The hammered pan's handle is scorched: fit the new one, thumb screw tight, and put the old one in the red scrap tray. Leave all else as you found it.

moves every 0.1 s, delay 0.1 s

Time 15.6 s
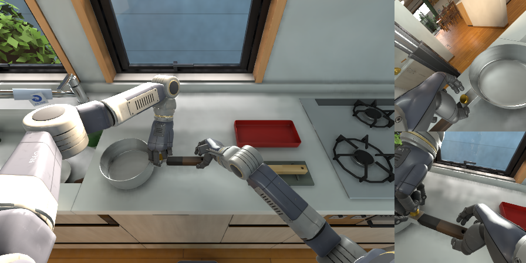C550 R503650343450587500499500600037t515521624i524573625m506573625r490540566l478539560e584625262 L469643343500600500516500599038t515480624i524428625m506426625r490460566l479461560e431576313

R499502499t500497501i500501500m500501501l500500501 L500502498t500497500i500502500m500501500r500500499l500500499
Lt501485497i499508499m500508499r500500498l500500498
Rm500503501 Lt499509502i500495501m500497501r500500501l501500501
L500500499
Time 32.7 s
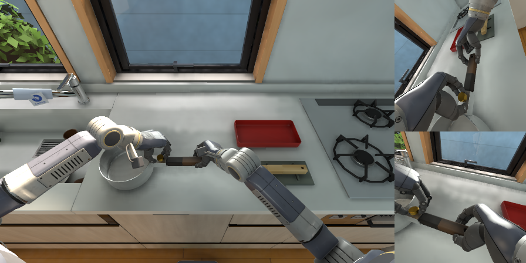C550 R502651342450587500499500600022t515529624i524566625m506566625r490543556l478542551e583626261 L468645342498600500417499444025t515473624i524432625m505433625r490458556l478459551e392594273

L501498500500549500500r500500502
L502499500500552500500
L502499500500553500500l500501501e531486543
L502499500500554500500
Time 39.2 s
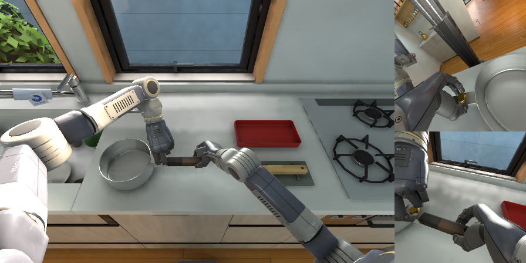C550 R502651342450587500499500600022t515529624i524566625m506566625r490543556l478542551e582626261 L469645342500600501484499599024t516473624i524433625m506433625r490457556l478459551e425579310

L501499498500535501500i500499500m500499500e522489510
L500499498500514500500
L499500498500504500500t500501500r500501504l501501503
Lr500501504
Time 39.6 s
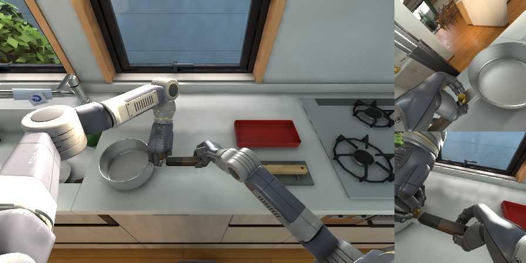C550 R502651342450587500499500600022t515529624i524566625m506566625r490543556l478542551e582626261 L469644342500600500516500599026t515473624i524433625m506432625r490459558l478460552e430576312

Li500499501l501501506
Lt500501501r500500502
L500499499t500498501i500501501m501502501r500500505l500500505
L500499499500499500500t500496500i500505500m501504500
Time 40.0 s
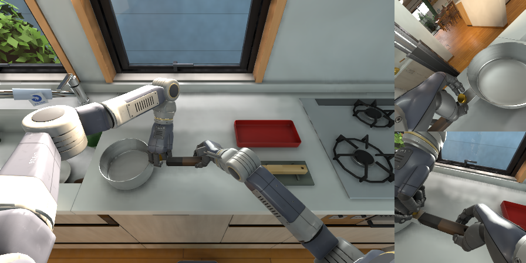C550 R502651342450587500499500600022t515529624i524566625m506566625r490543556l478542551e582626261 L469644342500600500517500599028t515474624i524431625m506432625r490459562l479461558e430576312

L500499498t500494500i500506500
L500499498500499500500t500497500i500504500r500500501
Lt500494498i499502499m500502499r500500499l500500499
L500499498500498500500t501487496i499505498m499506498r500500497l501500497
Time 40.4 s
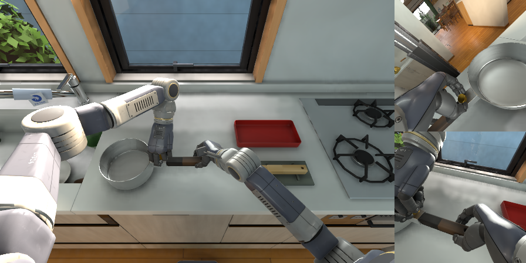C550 R502651342450587500499500600022t515529624i524566625m506566625r490543556l478542551e582626261 L469644342500600500516500599020t515471625i524436626m507435625r490460566l479461560e430576312

L500499498500495500500t502480493i499509497m499509497
L500499498500488500500t502480493i499509497m499509496r500500497
L499499499500480500500t502480493m500509496r500500497l501500497
Rt504529490i498485495 L499499499501465500500
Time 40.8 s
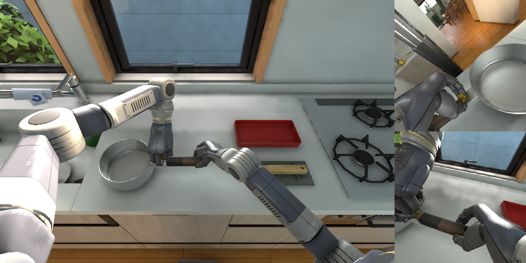C550 R502651342450587500499500600022t515529624i524566625m506566625r490543556l478542551e582626261 L469644342500600500502500600016t515468624i524438625m506437625r490460563l479461557e428577311

L499499498501450500500m500510497r500500497e465512482
L499499498500443499500r500500497l500500498
L499499498500442499500l500500498e456518467
L499500498501441500500m500510496r500499497l500499498
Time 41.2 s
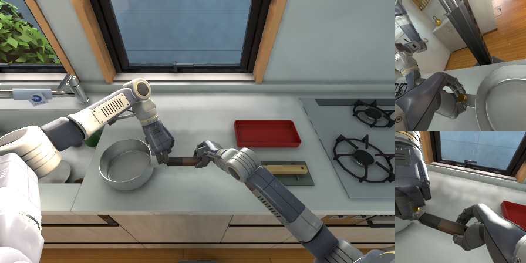C550 R502651342450587500499500600022t515529625i523566625m506566625r490543556l478542551e583626261 L469644342500600500433500574016t515468624i524438625m506436625r490460559l479461554e415583303

L499500499501441500500e460517456
L500500499501444499500
L500500499501446499500r499499499l500499499e473510460
L500500498500450500500
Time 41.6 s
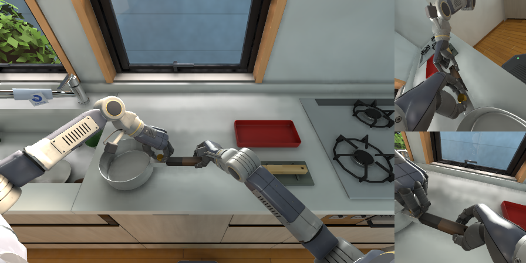C550 R502651342450587500499500600022t515529625i523566625m506566625r490543556l478542551e583626261 L469644342500600500401500485016t515468624i524438625m507436625r490459557l479460552e395591281

L500500498500454500500e493518471
R501499500500500500500 L501500499500456500500r500499499l500499499
L501500499500457500500e507523482
L501500499500457500500
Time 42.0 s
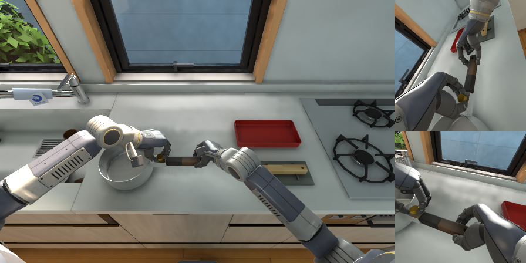C550 R502651343450587500499500600022t515529625i523566625m506566625r490543556l478542551e583626262 L469644342500600500427500432016t515468624i524438625m507436625r490458556l478459551e393597272

L501500499500455500500
L501500499500450501500
L501500499501452501500
L500500499501470501500e522514510
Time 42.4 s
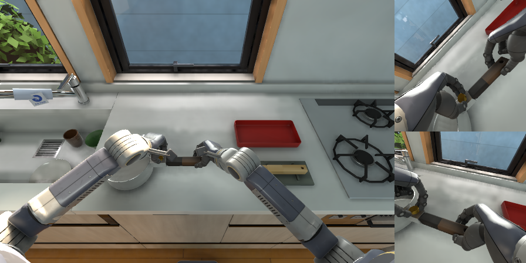C550 R502651343450587500499500600022t515529625i523566625m506566625r490543556l478542551e583626262 L469644342500600500490500401016t515468624i524438625m507436625r490458556l478458551e403610268

L500499499500488501500
hold
hold
L499500498500501500500t502483495
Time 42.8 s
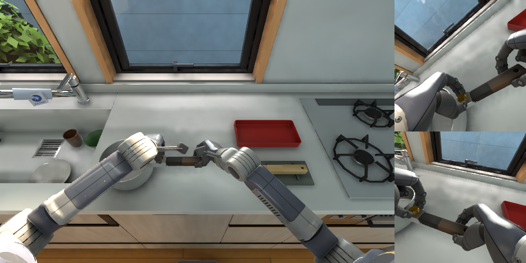C550 R502651342450587500499500600022t515529625i524566625m506566625r490543556l478542551e583626262 L469644342500600500509501400016t516468624i524438625m507436625r490458556l478458551e409614271

L499500498500506500500t501492498i499504499m500504498
L499500498499525500500t500501500i500499500m500499500
L499500498499544501500t499502500i500498500m500498500
L499500498500549500500t499503500i500497500m500497500e465465499
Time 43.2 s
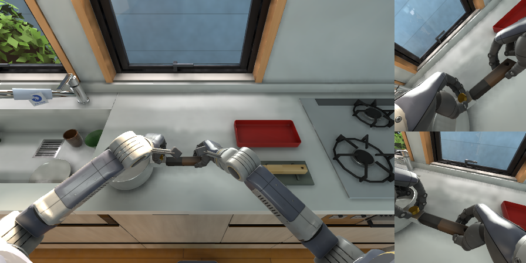C550 R502651343450587500499500600022t515529625i524566625m506566625r490543556l478542551e582626262 L469644342499600500482500402018t517469624i524436625m507435625r490458556l478458551e405612269

L499500499500547499500t499503500i500497500m500497500
L499500500500546499500
L499499500500545500500m500498500
L500498500500544500500m500499500
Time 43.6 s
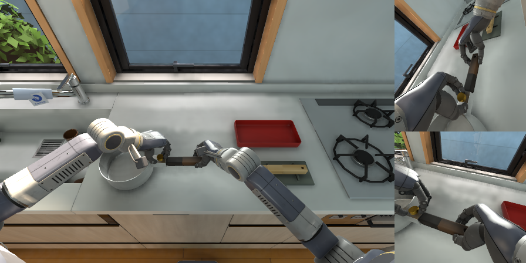C550 R502651343450587500499500600022t515529625i524566625m506566625r490543556l478542551e583626262 L468645341499600500422499437025t516472624i524432625m507432625r490458556l478458551e393597271

L501498501500546499500
L501498501500549499500i500501500m500501500
L501499500500551499500t500501500r500501502l500501501
L502499500500553500500t500502500i499500500r500503503l501503503
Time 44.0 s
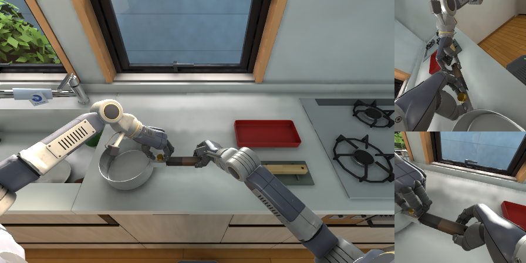C550 R502651343450587500499500600022t515529625i523566625m506566625r490543556l478542551e583626262 L468644342499600500400499505025t516472624i524433625m507432625r490458556l478458551e396591283

L502499500500554500500m500499500r500502506l500502505e536482544
L501499500500555500500i500499500m500499500
L501499499500555500500t500501500r500500503l500500503e544481536
L501499499500554501500i500499500r500500502
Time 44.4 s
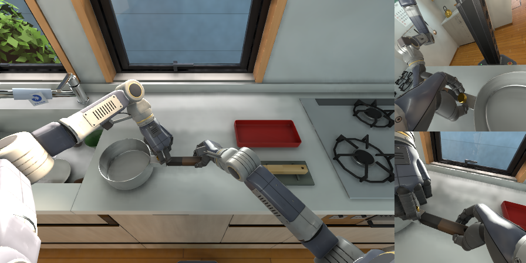C550 R502651342450587500499500600022t515529625i523566625m506566625r490543556l478542551e583626262 L469644342501600500437500577027t515474624i524432625m507431625r490460562l478461556e411585300

L501500499501554501500r500500502l501500502e542483524
L501500499500552500500r500500502
L500499499500534500500r500500502
L500499498500514500500r500500502l500500502
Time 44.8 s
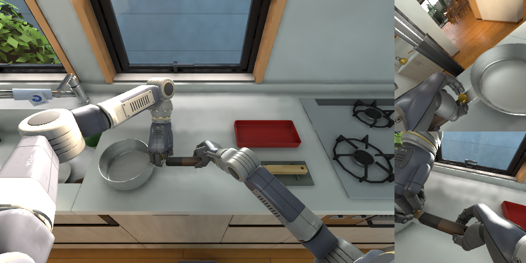C550 R502651342450587500499500600022t515529625i524566625m506566625r490543556l478542551e582626261 L469644342500600500509500600028t515474624i524432625m507431625r490460564l479461558e428578311

L499500498501504501500
hold
Rt503529489m499486495 L500500498500500500500
hold
L500499499t500498500i500502500m500503500
